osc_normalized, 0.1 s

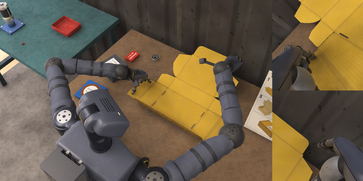R 774 -134 169, 26 2 -97, 96 8 26, 96, tips 16 -13 123, 21 106 124, 4 106 125, -13 107 122, -28 104 102. L 556 243 12, 2 -1 -100, -98 22 -3, 74, tips 13 16 122, 15 -101 125, 6 -44 69, -10 -41 61, -21 -40 55. Base. Camera -280 -547 1370, 45 45 -77, 62 -78 -9

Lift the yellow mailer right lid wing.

[-0.006, -0.034, 0.002, 0.003, -0.002, -0.011, -1.00, 0.000, 0.000, 0.000, 0.000, 0.000, 0.000, 0.000, 0.000, 0.000, 0.000, 0.000, 0.000, 0.000, 0.000, 0.000, 0.011, -0.025, 0.001, 0.002, 0.003, -0.012, -0.17, 0.000, -0.015, 0.003, -0.004, 0.015, 0.003, 0.000, 0.000, 0.000, -0.002, 0.000, -0.007, 0.000, 0.000, 0.000, 0.001, 0.000, 0.021]
